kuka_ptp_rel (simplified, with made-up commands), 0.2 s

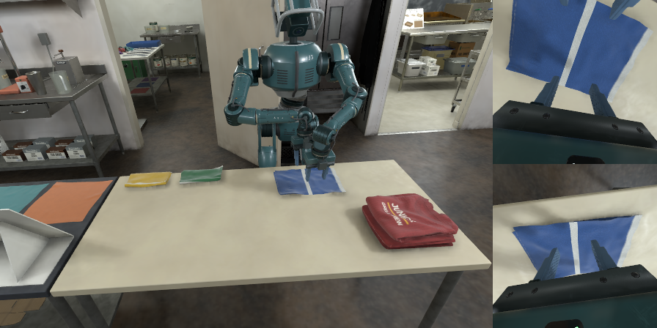R joints 64 16 -83 98 58 -89 72, 427 1 867, 15 2 -99, -13 99 0, 60. L joints 75 0 -85 42 83 -88 -131, 550 21 868, -15 -1 -99, -12 99 1, 58. Torso joints 422. Base. Camera 1465 -256 1524, -85 0 -53, 3 100 -5

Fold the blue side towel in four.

R: PTP_REL {A1 -0.84, A2 -1.74, A3 -0.10, A4 -0.83, A5 -1.75, A6 -0.91, A7 5.61}
L: PTP_REL {A1 -0.25, A2 -0.73, A3 -0.74, A4 0.54, A5 0.04, A6 -0.17, A7 -3.22}
